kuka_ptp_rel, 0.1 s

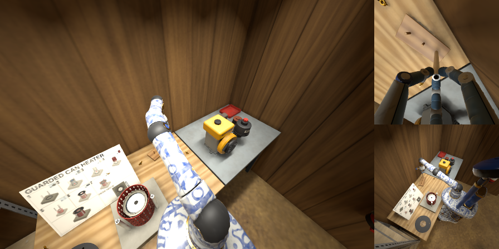R joints -11 68 -45 46 41 78 39, 691 -58 183, 0 -1 -100, 52 -86 1, 11, tips 0 -15 147, 11 6 147, -12 5 147. Torso joints 590. Base. Camera 13 110 842, 65 -36 -67, -49 -87 0

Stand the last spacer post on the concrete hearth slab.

PTP_REL {A1 0.06, A2 -0.32, A3 -0.05, A4 -0.27, A5 -0.16, A6 0.50, A7 0.13}
GRIP(0.0)
